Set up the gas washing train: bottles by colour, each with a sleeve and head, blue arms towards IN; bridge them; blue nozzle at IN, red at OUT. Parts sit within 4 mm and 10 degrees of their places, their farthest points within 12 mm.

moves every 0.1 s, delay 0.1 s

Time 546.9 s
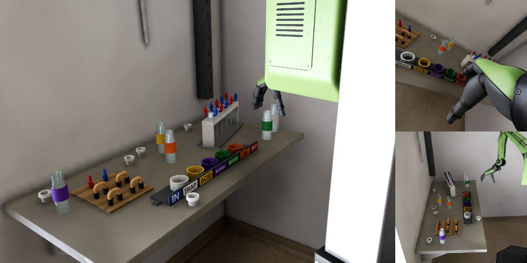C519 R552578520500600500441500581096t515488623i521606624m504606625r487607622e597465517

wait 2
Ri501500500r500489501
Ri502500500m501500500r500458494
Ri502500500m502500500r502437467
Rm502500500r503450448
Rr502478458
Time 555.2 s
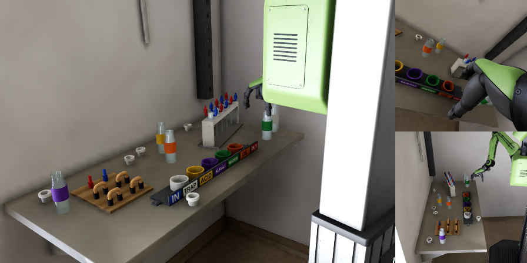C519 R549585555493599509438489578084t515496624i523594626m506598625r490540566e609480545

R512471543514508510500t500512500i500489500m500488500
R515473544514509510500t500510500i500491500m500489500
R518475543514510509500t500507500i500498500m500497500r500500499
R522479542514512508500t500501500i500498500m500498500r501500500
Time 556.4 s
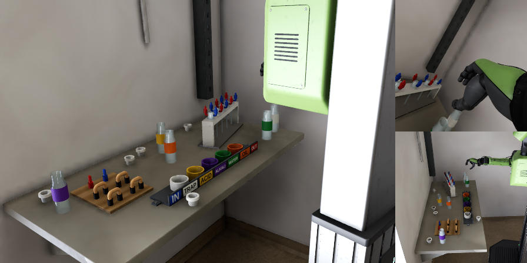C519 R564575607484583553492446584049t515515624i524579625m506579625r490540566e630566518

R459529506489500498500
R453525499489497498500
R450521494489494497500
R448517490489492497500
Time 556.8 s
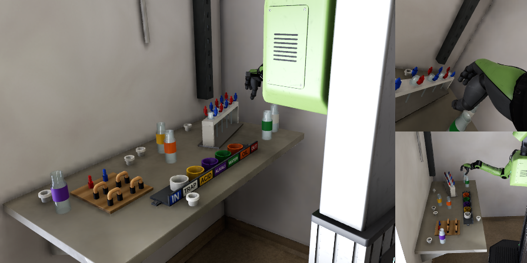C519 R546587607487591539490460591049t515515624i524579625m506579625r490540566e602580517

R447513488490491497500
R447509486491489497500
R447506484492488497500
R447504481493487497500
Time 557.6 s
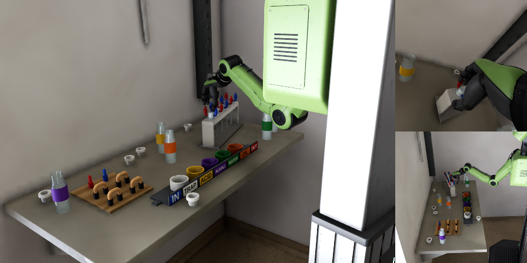C519 R505593592489599513457483589049t515515624i524579625m506579625r490540566e566580514

R450497472495483496500
R452497469496482496500
R454498468497482496500
R460502469498483496500
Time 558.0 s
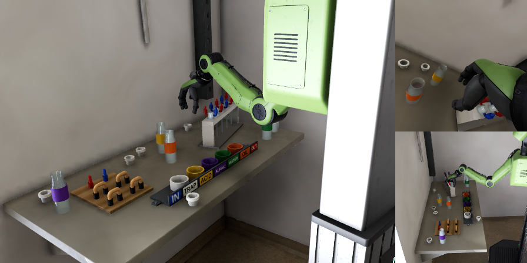C519 R486592580494600504435493576049t515515624i524579625m506579625r490540566e550575511

R466505472498485496500
R474510476498488497500
R481513482499491498500
R489517487500494499500
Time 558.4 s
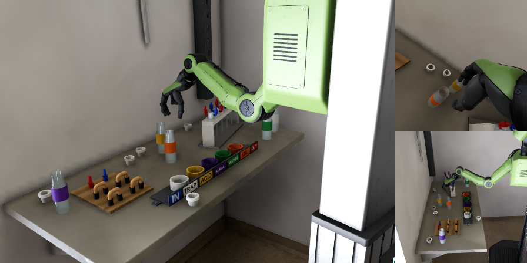C519 R472594568499600500420499560049t515515624i524579625m506579625r490540566e540572506

R495518491500497500500
R499513495
R500505499500500500500
R500501500
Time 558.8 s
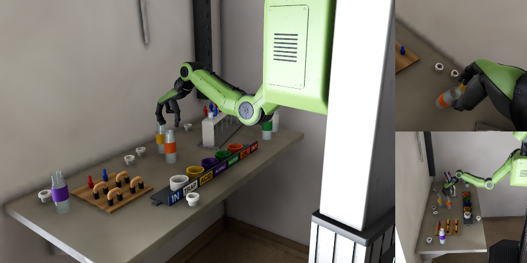C519 R469601564500600500417500555049t515515624i524579625m506579625r490540566e540573503

hold
Rt500503500i500497500m500498500
R499506500t500504500i500498500
R499515501t500502500
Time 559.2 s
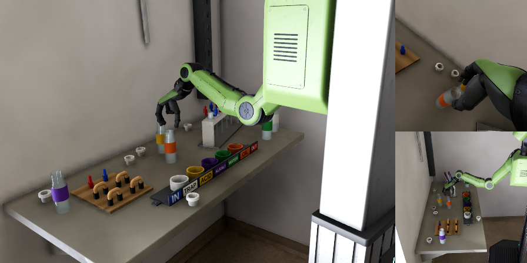C519 R469601564500600500417500555047t515516624i524578625m506578625r490540566e540573503

R499519501t500504500i500498500m500498500
R499517501500501500500t499500500i500499500m500499500
R499514501
R500512501t500498500
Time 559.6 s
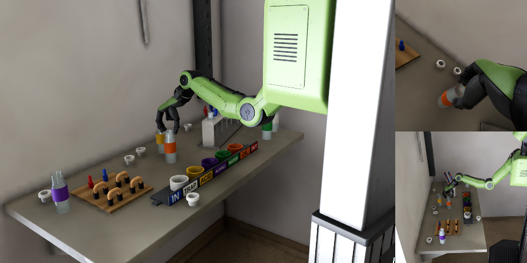C519 R468608564500600500417500556043t515519624i524576625m506576625r490540566e540574502

R500508501t500499500
hold
hold
Rt500502500i500497500m500497500
Rt500511500i500489500m500489500
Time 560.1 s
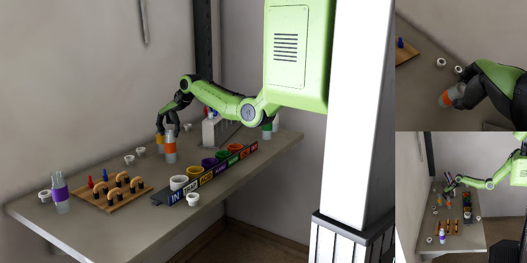C519 R468611564500600500417500556044t515517624i524576625m506576625r490540566e541574502

Rt500512500i500488500m500488500
Rt500504499i500498499m500498499
Rt501511497i499497498m500496497r500500498
Rt502520494i499493497m500493496r500500497
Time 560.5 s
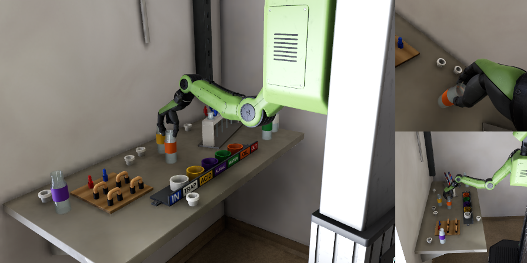C519 R468611564500600500417500556031t515523625i524568626m506569626r490540566e541574502

Rt502522494i499490498m500490497
Ri499489498m500489497r500500497
Rt501515496i499492498m500491497r500500497
Rt500513497i499493498
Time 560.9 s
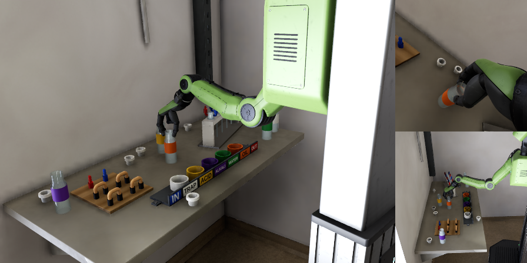C519 R468611564500600500417500556029t515526624i524568625m506570625r490540562e541574502

Rr500500497
R500499499m500492498
R500491499
R501480500i499494499r500501498
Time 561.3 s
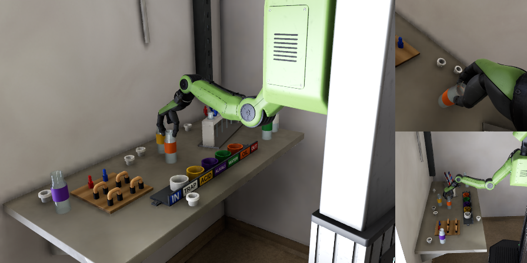C519 R468611564500600500417500556029t515525624i524568625m506569625r490541559e541574502

R508475502500502500500
R518477502499504500500t501516496m500492497r500501498
R533484504500508500500t502518495i499492498m500490496r500501499
R545490506500511500500t502520494i498491498r500501499
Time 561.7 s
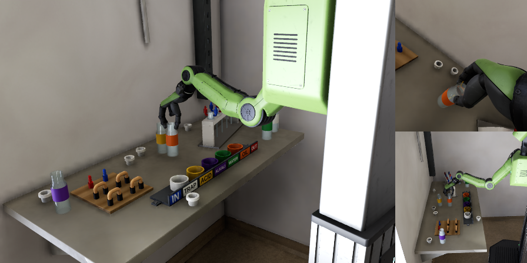C519 R472603565500600500419500558029t515525624i524568625m506569625r490542557e542575503

R553495507500514499500t502521494i498490498m499489496r500501499
R554496508500515500500
R555497508500517500500
R555497508499518500500
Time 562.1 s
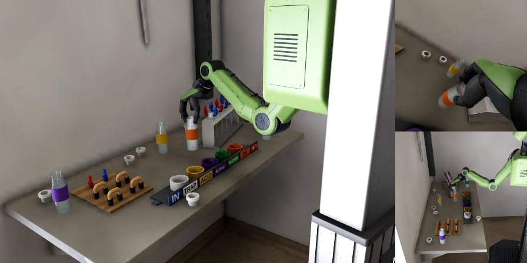C519 R492600568499600500431500572028t515525624i523568625m506569625r490543556e554582503

R554498508499518499500
R552498508500518499500
R550499508500518500500
R546499508500518500500
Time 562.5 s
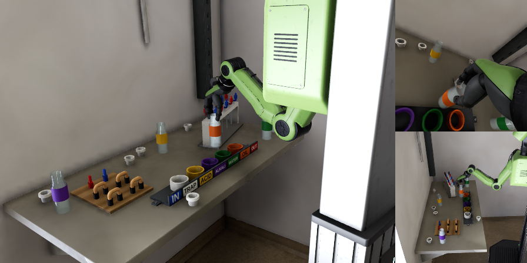C519 R514599572500600500452500588028t515525624i523568625m505569625r490543556e570587505

R538499506500515500500
R528499505500512499500
R516500503499507499500
R506500501
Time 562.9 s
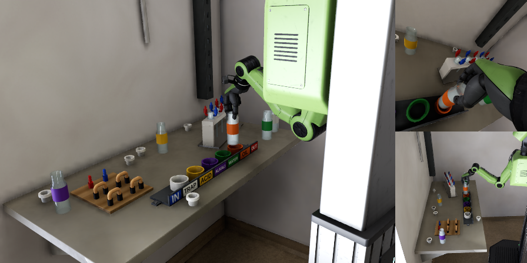C519 R530598575499600500473500596028t515525624i523568625m505569625r490543556e583587507

hold
hold
R500507500
R499515501500500501500
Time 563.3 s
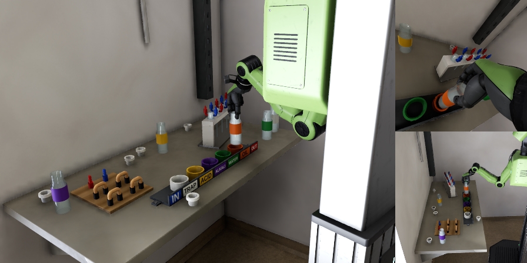C519 R532599575500600499475501597028t515525624i523568625m505569625r490543556e584587508

R499519500t500521494i499490497
R499517500500499501500
R500517500
R500515500501498500500
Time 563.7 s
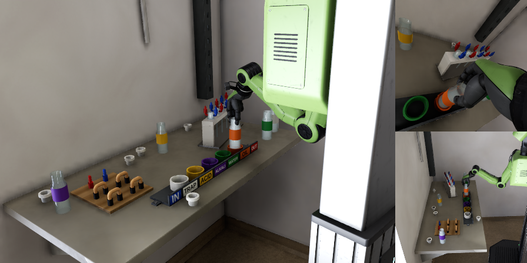C519 R531605576499600499475501597028t514525624i524568625m505569625r490543556e586588505

R500510500
hold
hold
hold
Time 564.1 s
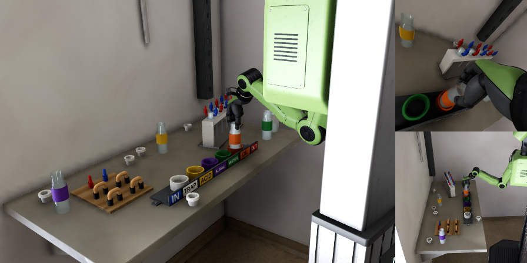C519 R531609576499600500473500596028t514525624i524568625m505569625r490543556e587589504

R500501500t502516496i499493498m500492497
R500500500t501505499i500498499m500497499
Rt500499500i500501500m500501500
Rt500498500i500502500m500502500
Rt500497500i500503500m500503500
Rt500496500i500504500m500504500
Rt500496500i500505500r500498504
Rr500497506
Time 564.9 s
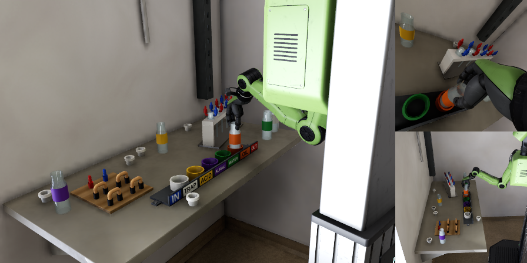C519 R531609576499600500473500596036t514521624i524572625m506573625r490543556e587589504

R500497500m501501500r500498508
R500487500500501499500t501499500
R500477500r500500504
R502472502500503499500
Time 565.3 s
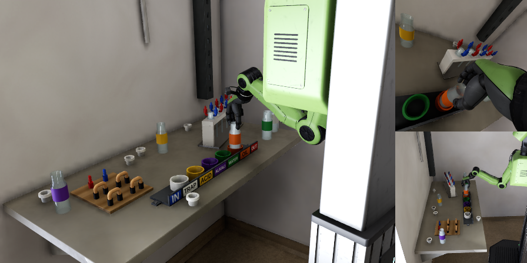C519 R531607576499600500473500596042t514519624i524575625m506575625r490540564e586589504

R507474506500506499500t500496500i499504500m500504500
R516483516500510500500r500500501
R524493524500515500500
R531500530499518500500
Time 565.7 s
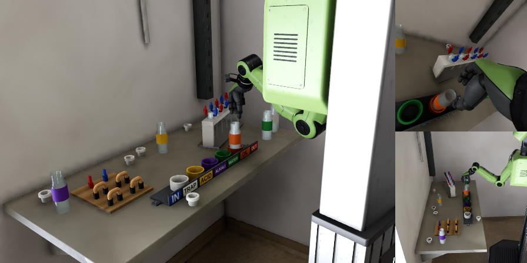C519 R534597579500600500481500598047t515516624i524578625m507578625r490540566e586586511

R534503534500519500500
R536505535500519500500
R537505536500519500500
R539505537500518500500
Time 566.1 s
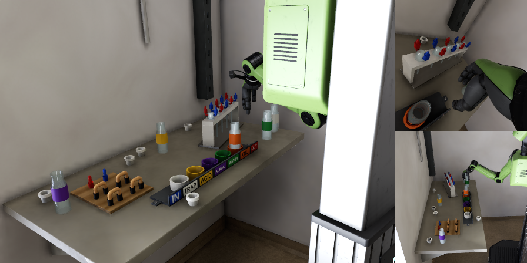C519 R549599595500600499512501599049t515515624i523579625m506579625r490540566e593579521

R540504538501517500500
R538504536501516500500
R535504533500513500500
R528503526500509500500
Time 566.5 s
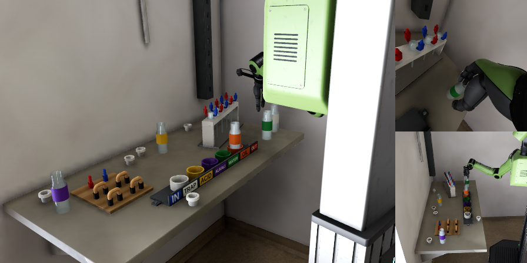C519 R563601609500600499533501594049t515515624i523579625m506579625r490540566e595573527

R520502517501506500500
R511501508501503500500
hold
hold
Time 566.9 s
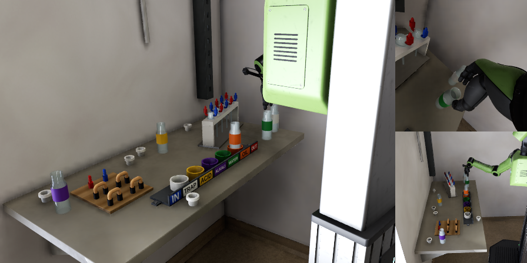C519 R571602618500600500543500590049t515515624i523579625m506579625r490540566e596569531

hold
R500508499500498499500t500503500i500497500m500497500
R500517499500497499500t501506500i500498500m500498500
R500520499500497500500t500502500i500498500m500498500
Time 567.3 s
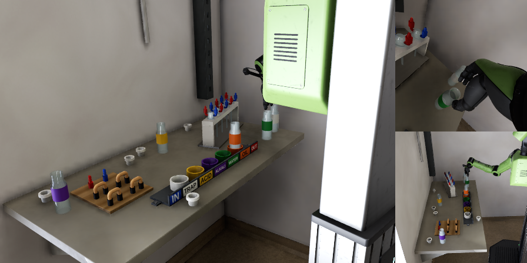C519 R571604617500600500541500591047t515516624i523578625m506578625r490540566e597570530

R499517500500498500500t500504500i500498500m500498500
R499514500500498500500t500499500i500499500m500499500
R499511500500498500500
R500506499
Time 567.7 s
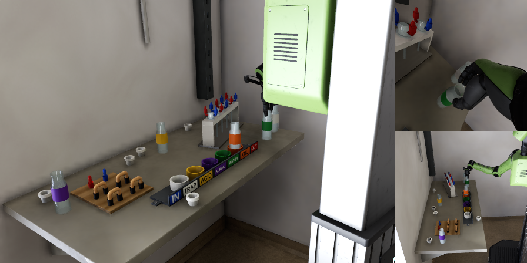C519 R571610617500600500539500592042t515519624i523576625m506576625r490540566e596571529

hold
hold
Rt500503500i500496500m500496500
Rt500511500i500489500m500488500
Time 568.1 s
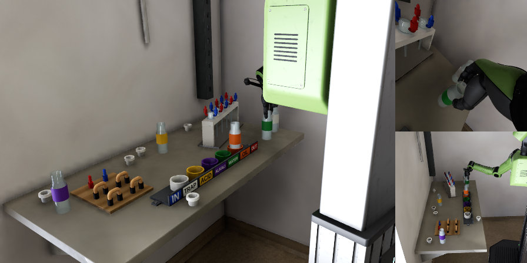C519 R571612617500600500538500593043t515518624i523576625m506576625r490540566e597571529

Rt500511500i500489500
Rt500501500i500499500m500499500
Rt501509498i500498499m500498498r500500498
Rt502518495i499494498m499494497r500500497
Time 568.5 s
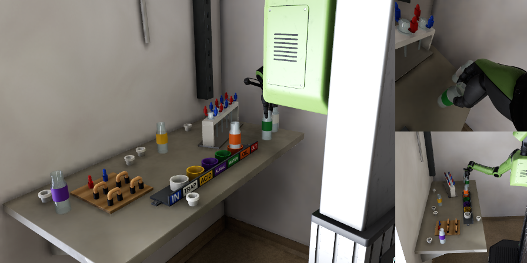C519 R571612617500600500538500593031t515523624i524570625m507569625r490540566e597571529

Rt502521494i499490497m499491496r500500497
Rr500500497
Rt501520494i499488497m500489496r500500497
Rr500500497
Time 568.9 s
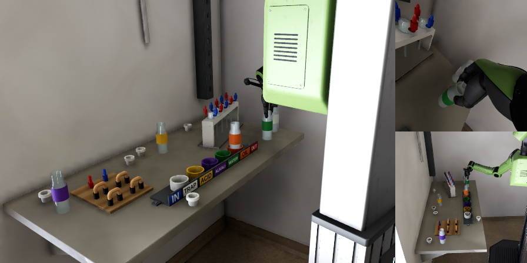C519 R571612617500600500538500593028t515526624i524569625m506568625r490540562e597571529

Rr500500497
hold
Rt502521494r500501497
R499499500
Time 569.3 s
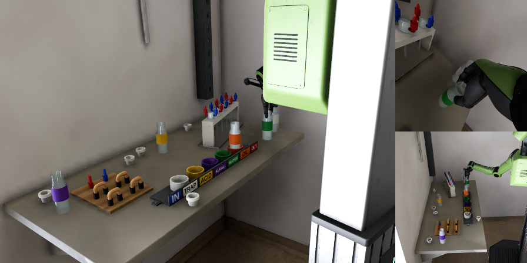C519 R571612617500600500538500593028t515525624i524569625m506568625r490540558e597571529

hold
Rm500490497r500501499
hold
hold
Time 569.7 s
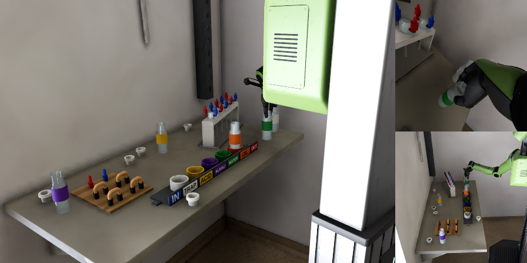C519 R571612617500600500538500593028t515525624i524569625m506568625r490542556e596571529

R500489500500501500500r500502499
R499479498500503500500
R494474493
R488477485500499500500
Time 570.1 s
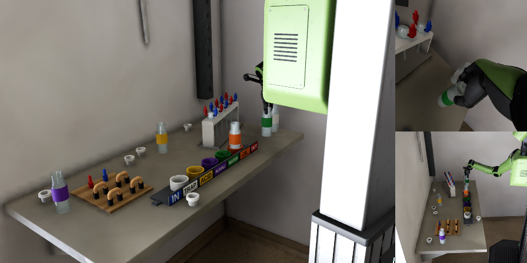C519 R570605616500600500540500592028t515525624i524569625m506568625r490544555e597570530

R479483474500494500500
R472489464500490500500
R469493458500488500500
R469494457500487500500
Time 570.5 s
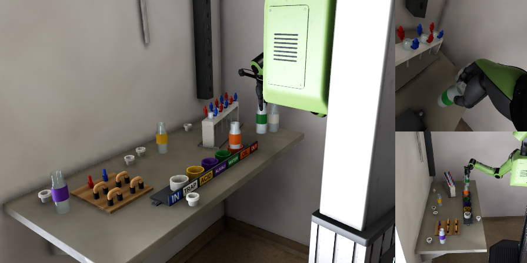C519 R562600605500600500531499595028t515525624i524569625m506568625r490544555e597574526

R471496454499486500500
R475497452499485500500
R479499450500485500500
R482500450500485500500
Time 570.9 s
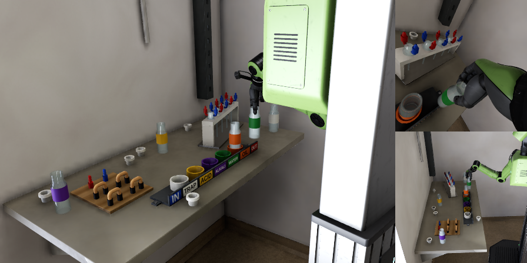C519 R552598585500600501511499599028t515525624i524569625m506568625r490544555e598581516

R482500451499484500500
R480500454499483500500
R477501462499482500500
R473501473499482500500
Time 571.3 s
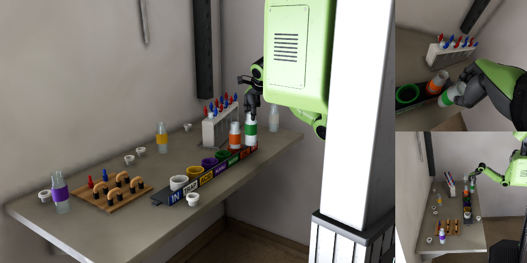C519 R544598564500600500484500599028t515525624i524569625m506568625r490544555e598589501

R467500484500482500500t503521494i498488497
R461500493500482500500
R458501498500483500500
R459501499500484500500
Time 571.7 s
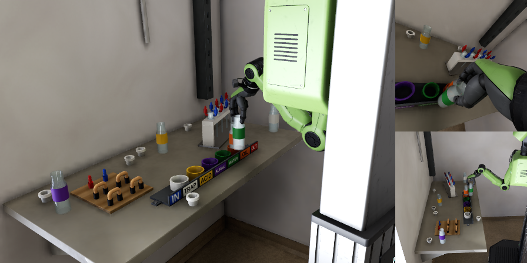C519 R530598559500600500459500591028t516525624i524569625m506568625r490544555e584592497

R466501499500487500500
R475500499500491500500
R487500499500495501500
R495500499
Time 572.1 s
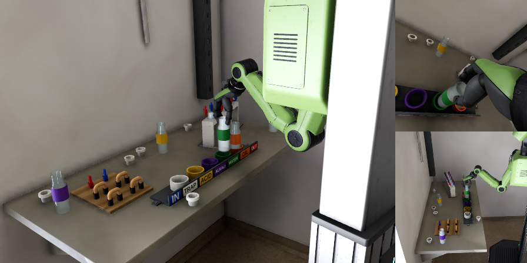C519 R519599559500600500446500584028t516525624i524569625m506568625r490544555e575591496

hold
hold
hold
hold
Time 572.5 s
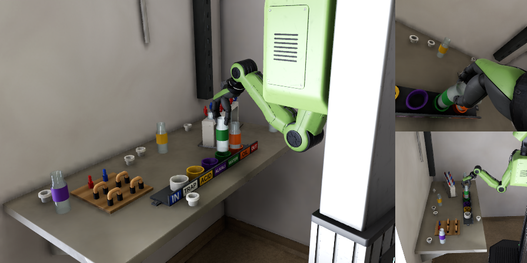C519 R519599558500600500446500584028t516525624i524569625m506568625r490544555e574591495

hold
R501500500500500500500
hold
hold
hold
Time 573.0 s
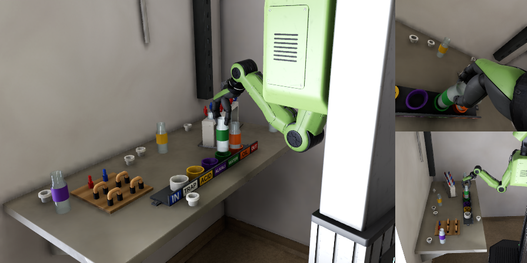C519 R519599558500600500446500584028t516525624i524569625m506568625r490544555e575591495

R501508501499501500500
R501516502499502500500
R501519502
R500517501
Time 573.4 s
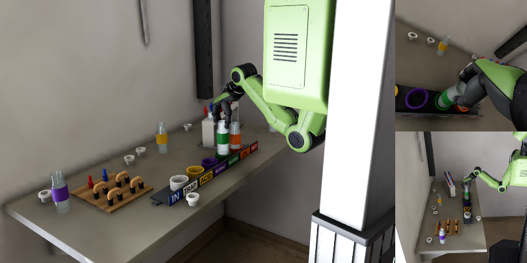C519 R519604559500600499448501585028t516525624i524569625m506568625r490544555e576592494

R500517500500500500500
R500515499
R500509499
hold
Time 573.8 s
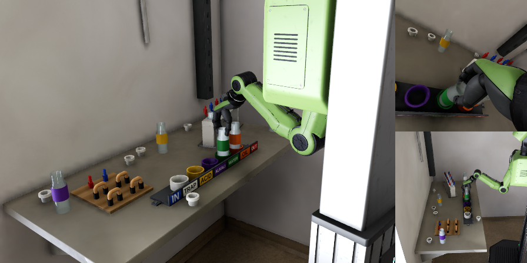C519 R519610559500600499448501585028t516525624i524569625m506568625r490544555e578593492

R500501500
hold
Rt501516496i498491498m500493498
Rt500506499i499497499m500498499
R500500500t500499500i500501500m500501500
Rt500498500i500502500m500502500
Rt500497500i500503500m500503500
Rt500496500i500504500m500504500
Rt500496500i500504500m500505500r500498504
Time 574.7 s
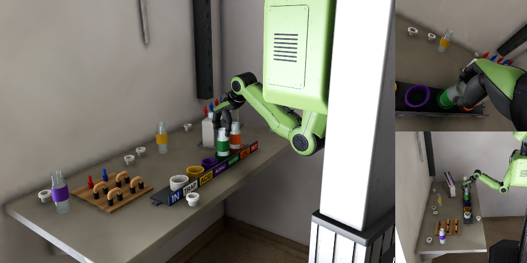C519 R519610559500600499448501585033t515522624i524571625m506570625r490544555e578593492

Rr500499505
R499497500r500499505
R499487500r500499506
R500476500
